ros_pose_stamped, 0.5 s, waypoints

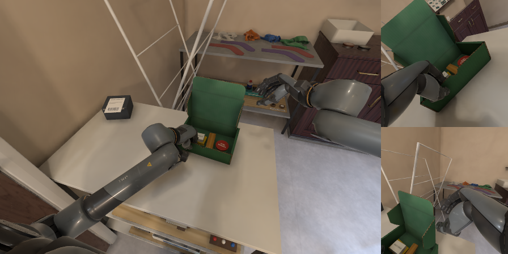R 646 -62 1061, 16 63 -76, 96 9 28, 31, tips 17 22 123, 26 70 125, 6 69 125, -15 70 121. L 538 149 853, 21 -8 -98, -93 30 -22, 0, tips 17 -42 122, 24 -57 125, 6 -54 124, -13 -50 121. Base. Head 17 45. Camera 125 23 1384, 68 21 -70, 29 -96 0
right_pose: {position: {x: 0.6459, y: -0.0616, z: 1.0614}, orientation: {x: -0.596, y: -0.723, z: -0.317, w: 0.148}}
right_gripper: {position: 0.0306}
right_thumb: {thumb_x: 0.0169, thumb_y: 0.0223, thumb_z: 0.1235}
right_index: {index_x: 0.0256, index_y: 0.0695, index_z: 0.1247}
right_middle: {middle_x: 0.0056, middle_y: 0.0694, middle_z: 0.1245}
right_ring: {ring_x: -0.0146, ring_y: 0.0699, ring_z: 0.1213}
left_pose: {position: {x: 0.5381, y: 0.1486, z: 0.8530}, orientation: {x: -0.584, y: 0.804, z: -0.092, w: 0.061}}
left_gripper: {position: 0.0000}
left_thumb: {thumb_x: 0.0171, thumb_y: -0.0424, thumb_z: 0.1225}
left_index: {index_x: 0.0244, index_y: -0.0571, index_z: 0.1254}
left_middle: {middle_x: 0.0056, middle_y: -0.0540, middle_z: 0.1235}
left_ring: {ring_x: -0.0128, ring_y: -0.0502, ring_z: 0.1210}
base: {forward: 0.0000, left: 0.0000, turn_left: 0.000}
head: {pan: 0.299, tilt: 0.782}

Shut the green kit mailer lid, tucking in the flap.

right_pose: {position: {x: 0.6585, y: -0.0206, z: 1.0974}, orientation: {x: -0.664, y: -0.728, z: -0.160, w: 0.054}}
right_gripper: {position: 0.0280}
right_thumb: {thumb_x: 0.0170, thumb_y: 0.0242, thumb_z: 0.1232}
right_index: {index_x: 0.0254, index_y: 0.0676, index_z: 0.1245}
right_middle: {middle_x: 0.0056, middle_y: 0.0673, middle_z: 0.1240}
right_ring: {ring_x: -0.0141, ring_y: 0.0693, ring_z: 0.1213}
left_pose: {position: {x: 0.5365, y: 0.1488, z: 0.8392}, orientation: {x: -0.584, y: 0.805, z: -0.085, w: 0.053}}
left_thumb: {thumb_x: 0.0199, thumb_y: -0.0658, thumb_z: 0.1116}
left_index: {index_x: 0.0228, index_y: -0.0373, index_z: 0.1172}
left_middle: {middle_x: 0.0056, middle_y: -0.0479, middle_z: 0.1207}
left_ring: {ring_x: -0.0129, ring_y: -0.0462, ring_z: 0.1193}
